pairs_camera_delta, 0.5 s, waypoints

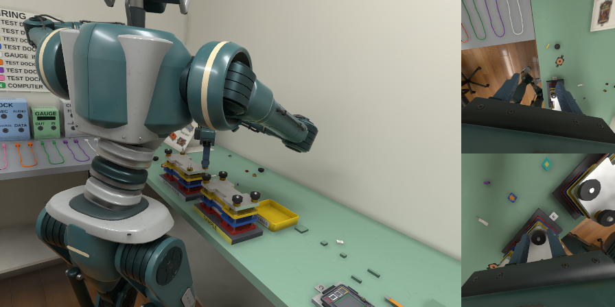R -84 27 1003, -11 95 29, 3 30 -95, 36. L -364 -241 1138, -11 95 30, 95 2 30, 72. Base. Camera 1269, 11 -95 -29

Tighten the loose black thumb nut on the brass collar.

R: position x=+0 y=+0 z=+0 rotation rx=+6.6 ry=-58.0 rz=-17.8 | base forward=+0 left=+0 turn_left=+0.0
